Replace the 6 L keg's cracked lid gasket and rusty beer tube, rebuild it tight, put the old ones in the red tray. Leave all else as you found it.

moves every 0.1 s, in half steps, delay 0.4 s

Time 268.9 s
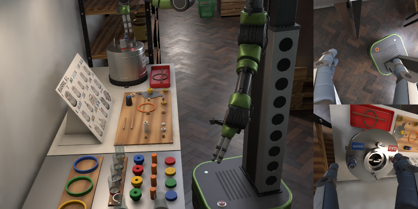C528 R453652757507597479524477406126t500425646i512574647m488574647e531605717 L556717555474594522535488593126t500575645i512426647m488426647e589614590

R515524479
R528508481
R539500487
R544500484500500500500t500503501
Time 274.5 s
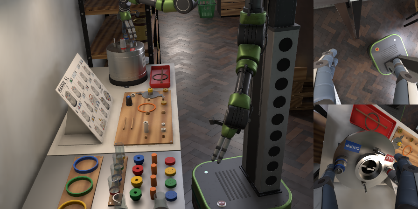C528 R456659753511597476542474413126t500419643i512574647m488574647e538608715 L556717556474594522536488593126t500575645i512426647m488426647e589614590

R461498466t500506502
R447498480
R440500495
R458502517t500495499
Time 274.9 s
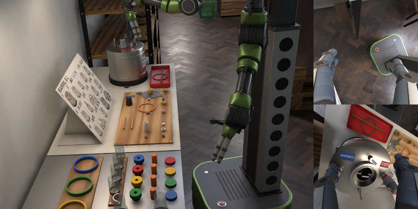C528 R461659749511597477540474412126t500422644i512574647m488574647e541609713 L556717556474594522536488593126t500575645i512426647m488426647e589614590

R478500534t500492498
R506498541t500494498
R528496538t500495498
R544498528t500496498
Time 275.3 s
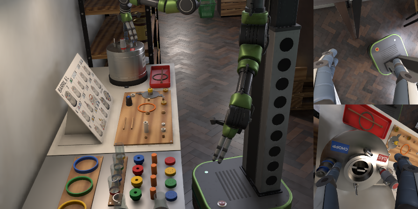C528 R454659745511597476539474412125t500432648i512574647m488574647e534607713 L556717555474594522535488593126t500575645i512426647m488426647e589614590

R554500516t500499499
R551500495t500503501
R542500477t500505502
R522500464t500506502
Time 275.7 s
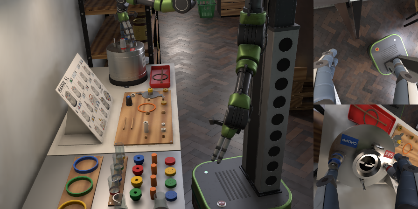C528 R452659751511597476542474413126t500422645i512574647m488574647e534607715 L556717555474594522535488593126t500575645i512426647m488426647e589614590

R501500457t500506502
R479498460t500506502
R461498466t500505502
R447498480
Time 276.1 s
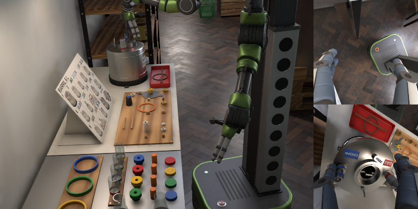C528 R460659752511597477541474412126t500421644i512574647m488574647e540609713 L556717556474594522536488593126t500575645i512426647m488426647e589614590

R443500497
R459500518t500495499
R478498534t500492498
R506498541t500494498
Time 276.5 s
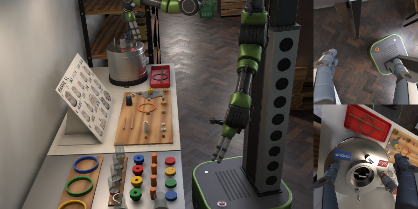C528 R460659746511597477538474411126t500430647i512574647m488574647e540609712 L556717556474594522536488593126t500575645i512426647m488426647e589614590

R523496542t500494498
R524498537t500495498
R513498534
R504500521t500501500
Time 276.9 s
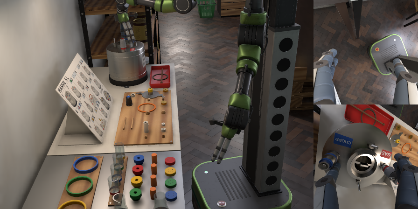C528 R451660747511596476540474412126t500429647i512574647m488574647e533607714 L555717555474594522535488593126t500575645i512426647m488426647e589614590

Rt500502501
Rt500503501
hold
hold
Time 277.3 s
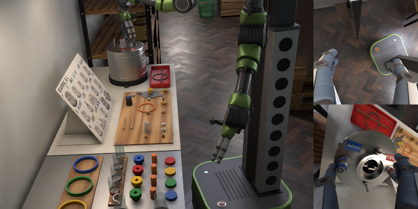C528 R454659754511597476541474413126t500422645i512574647m488574647e533606717 L556717556474594522536488593126t500575645i512426647m488426647e589614590

hold
R502494504503494503500t500508500i500492500m500492500
R498490509505490504500t500512500i500488500m500488500
R496488512505486504500i500489499
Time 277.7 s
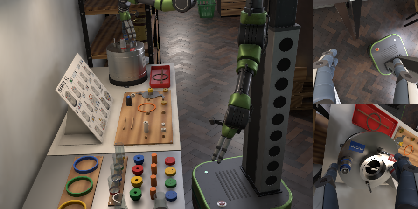C528 R453660755511597476541474412126t500425646i512574647m488574647e533606717 L556717555474594522535488593126t500575645i512426647m488426647e589614590

R496488512505484504500t500510499i500490499m500491499
R496488512506484505500t500497500i500503500m500490499
R496488512506484505500m500490500
R497490510506484505500m500489500
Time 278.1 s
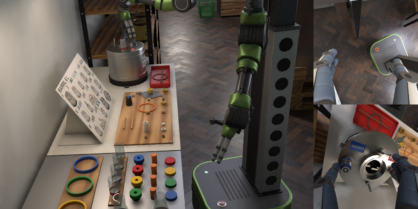C528 R453659755511597478543475413118t500432646i512567647m488567648e533606717 L556717555474594522535488593126t500575645i512426647m488426647e589614590

R497494510505484504500m500488500
R497496510505486504500m500489500
R497498510505486504500m500488500
R497498510506488505500m500488500
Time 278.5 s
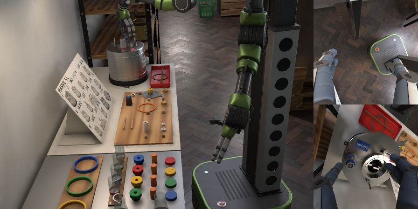C528 R452657758510598482552479417109t500433646i512566647m488553647e533606717 L556717555474594522535488593126t500575645i512426647m488426647e589614590

R500498510505488504500m500488500
R498498509505488504500m500488500
R498498509505488504500t500502500i500498500m500500499
R498498509505488504500t500507501i500494501m500499499
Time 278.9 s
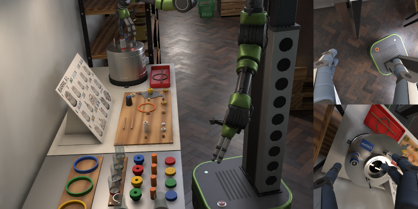C528 R451657760510598485559483421104t500432646i512567647m488540647e534606717 L556717555474594522535488593126t500575645i512426647m488426647e589614590

R499498507505488504500t500506500i500493500m500495500
R499500507503490503500t500510500i500488500m500496501
R499500507503490503500t500509499i500489499m500496500
R499498507503490503500t500510499i500489500m500497500
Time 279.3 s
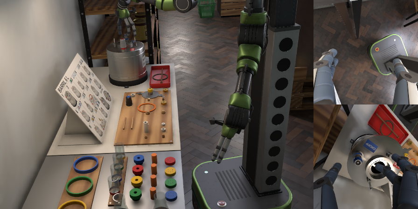C528 R450657761508599489565486425098t500433646i512566647m488530646e534607717 L556717555474594522535488593126t500575645i512426647m488426647e589614590

R499498507503492503500t500510500i500488500
R499498507503492503500t500512500i500487500
R499498507503492503500t500512500i500488500
R499498504503492503500t500511500i500488500
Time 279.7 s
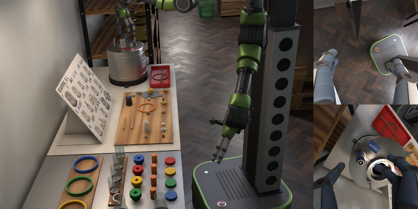C528 R450657763508599491569489429079t500445646i512554646m488527647e535607717 L556717555474594522535488593126t500575645i512426647m488426647e589614590

R499498504503494503500t500512500i500488500
R500498503502494501500t500512500i500488500
R500498503502494501500t500512500i500490500
R500498503t500504499i500497499m500497499
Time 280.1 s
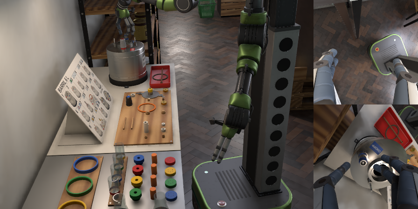C528 R449657764507600493573491432057t500458646i512540647m488525647e535607717 L556717555474594522535488593126t500575645i512426647m488426647e589614590

R500498503502496501500t500503500i500497500m500499500
Rt500503499m500498499
R502500501502498501500t500508498i500495499m500496499
R503504500t500501500i500499500m500500501
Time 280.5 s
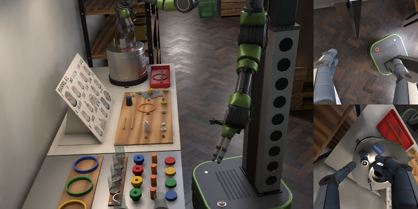C528 R449657765506600495575492434037t500471646i512527647m488525647e535607717 L556717555474594522535488593126t500575645i512426647m488426647e589614590

R503512500t500504499i500496499m500498500
R503524500t500498501i500500501m500503501
R503536500
R502534501
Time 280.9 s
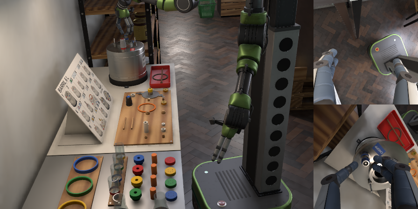C528 R448657765506600496576493435029t500476644i512524646m488521646e536607717 L556717555474594522535488593126t500575645i512426647m488426647e589614590

R503528500
hold
hold
R501500498
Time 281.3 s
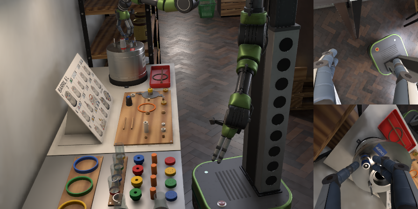C528 R449661765506600496576493436031t500475645i512524647m488523647e536607717 L556717555474594522535488593126t500575645i512426647m488426647e589614590

hold
hold
Rt500504500i500494500m500495500
R502500501
